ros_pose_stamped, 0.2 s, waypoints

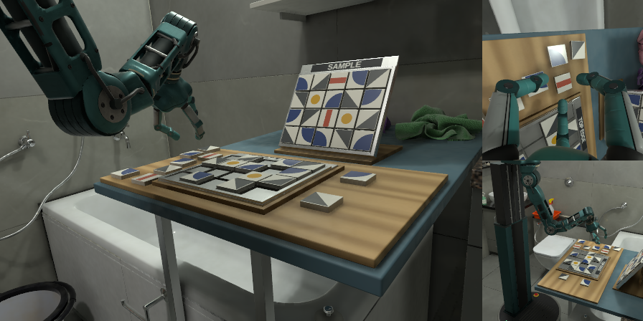R 477 242 97, 49 27 -83, 78 -55 29, 53, tips 0 -35 152, 30 17 153, -30 18 152. Base. Camera 43 -473 211, 62 75 -24, 75 -65 -8
pose: {position: {x: 0.4767, y: 0.2419, z: 0.0969}, orientation: {x: 0.830, y: 0.474, z: 0.294, w: 0.007}}
gripper: {position: 0.0532}
thumb: {thumb_x: 0.0000, thumb_y: -0.0348, thumb_z: 0.1521}
index: {index_x: 0.0299, index_y: 0.0173, index_z: 0.1525}
middle: {middle_x: -0.0305, middle_y: 0.0176, middle_z: 0.1522}
base: {forward: 0.0000, left: 0.0000, turn_left: 0.000}

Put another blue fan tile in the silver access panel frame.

pose: {position: {x: 0.4827, y: 0.2565, z: 0.0919}, orientation: {x: 0.867, y: 0.443, z: 0.229, w: -0.011}}
gripper: {position: 0.0545}
thumb: {thumb_x: 0.0000, thumb_y: -0.0351, thumb_z: 0.1520}
index: {index_x: 0.0296, index_y: 0.0177, index_z: 0.1526}
middle: {middle_x: -0.0299, middle_y: 0.0171, middle_z: 0.1523}
base: {forward: -0.0002, left: 0.0000, turn_left: 0.000}
